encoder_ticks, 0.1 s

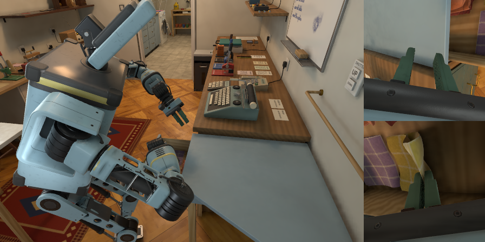R joints 81 19 -102 116 39 -70 122, 299 29 683, 9 29 -95, -29 -91 -30, 4. L joints 83 66 -77 139 39 -53 -48, 429 171 857, 52 -43 -74, -57 47 -67, 30. Torso joints 394. Base. Camera 312 -733 1459, 10 83 -55, 99 -14 -4
2974,2267,882,3365,2492,1253,3436,4,2987,2798,1168,3632,2495,1442,1504,30,394,0,0,2048

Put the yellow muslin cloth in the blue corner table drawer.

2970,2258,873,3345,2504,1239,3430,0,2986,2798,1167,3631,2494,1443,1504,30,395,0,0,2048
